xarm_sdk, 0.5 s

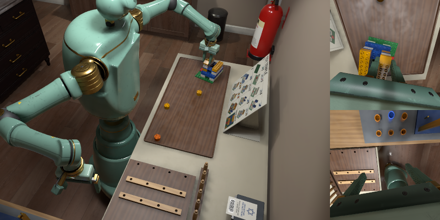R 158 -562 225, 0 0 -100, -99 -17 0, 110. L 442 470 129, -1 1 -100, -95 31 1, 31. Base. Camera 546 -927 1091, -18 68 -72, 96 28 2
right.set_servo_cartesian([157.8, -562.3, 225.2, -179.8, -0.1, -80.1])
right.set_gripper_position(850)
left.set_servo_cartesian([441.7, 470.3, 128.9, 179.5, 0.3, -108.1])
left.set_gripper_position(236)
base.move(0.0, 0.0, 0.0)

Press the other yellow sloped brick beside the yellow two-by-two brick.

right.set_servo_cartesian([157.7, -562.4, 225.2, -179.8, -0.1, -80.1])
left.set_servo_cartesian([440.9, 474.8, 125.7, 180.1, 0.5, -108.1])
left.set_gripper_position(0)
